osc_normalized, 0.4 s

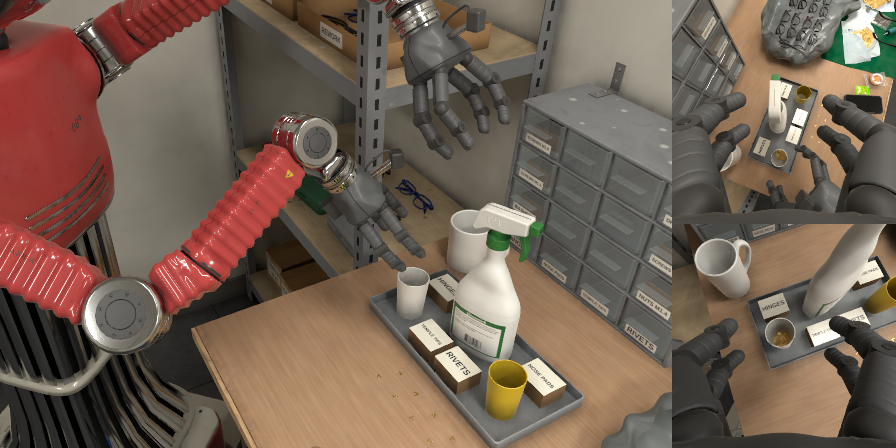R 680 52 913, 55 27 -79, 44 -90 0, 89, tips 19 -53 146, 18 52 146, -18 52 146, -18 -52 146. L 774 28 1124, 58 -27 -77, -43 -90 -1, 74, tips 18 45 146, 18 -45 147, -18 -45 146, -18 45 146. Camera 813 -753 1519, -23 78 -58, 96 28 0

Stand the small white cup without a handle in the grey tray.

[-0.005, 0.002, 0.089, 0.000, 0.000, 0.000, -0.42, 0.000, 0.000, 0.000, 0.000, 0.000, 0.000, 0.000, 0.007, 0.001, 0.000, -0.007, 0.001, 0.000, 0.000, 0.000, 0.000, 0.000, 0.000, -0.18, 0.000, 0.000, 0.000, 0.000, 0.000, 0.000, 0.000, 0.000, 0.000, 0.000, 0.000, 0.000]
